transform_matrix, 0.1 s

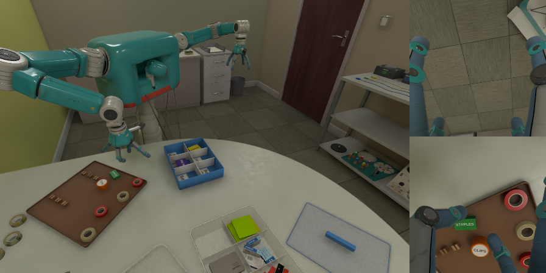R 314 -383 113, -6 7 -100, 46 -88 -9, 37, tips 0 -25 123, 93 0 112, 0 25 123, -95 0 110. L 363 455 276, 0 0 -100, 0 -100 0, 126, tips 0 73 123, 73 0 123, 0 -73 123, -73 0 123. Base. Camera 937 -741 645, -47 68 -56, 82 57 0
right matrix: 0.887 0.457 -0.065 0.314 0.461 -0.885 0.069 -0.383 -0.026 -0.092 -0.995 0.113; gripper: 0.037; thumb: 0.000 -0.025 0.123; index: 0.093 0.000 0.112; middle: 0.000 0.025 0.123; ring: -0.095 0.000 0.110
left matrix: 1.000 0.001 0.001 0.363 0.001 -1.000 0.002 0.455 0.001 -0.002 -1.000 0.276; gripper: 0.126; thumb: 0.000 0.073 0.123; index: 0.073 0.000 0.123; middle: 0.000 -0.073 0.123; ring: -0.073 0.000 0.123
base: 0.000 0.000 0.000

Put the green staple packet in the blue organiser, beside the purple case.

right matrix: 0.985 0.170 -0.038 0.293 0.172 -0.984 0.042 -0.404 -0.030 -0.048 -0.998 0.107; index: 0.096 0.000 0.108; ring: -0.096 0.000 0.109
left matrix: 1.000 0.001 0.001 0.363 0.001 -1.000 0.001 0.455 0.001 -0.001 -1.000 0.275
